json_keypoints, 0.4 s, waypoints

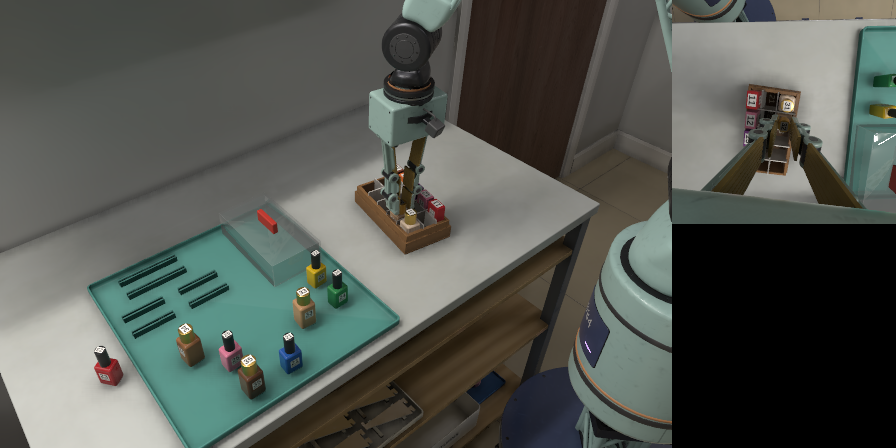R 534 -132 89, 1 0 -100, 81 59 0, 23. Base. Camera 528 831 827, 11 -76 -64, -99 -13 -2
{"arm": {"points": [533.3, -131.9, 209.3, 516.8, -144.5, 89.2, 551.2, -119.4, 89.4]}, "base": [0.0, 0.0, 0.000]}

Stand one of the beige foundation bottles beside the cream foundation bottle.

{"arm": {"points": [533.8, -132.0, 208.4, 511.0, -148.9, 88.3, 557.6, -115.0, 88.5]}, "base": [0.1, 0.0, -0.001]}
